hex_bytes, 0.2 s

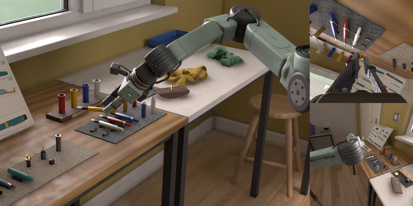R -112 584 1412, -59 71 38, -23 30 -93, 13. Base. Camera 680, 1 37 93, 100 -4 0

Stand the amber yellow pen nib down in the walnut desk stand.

6EA6D76758207FF343FF2800800800
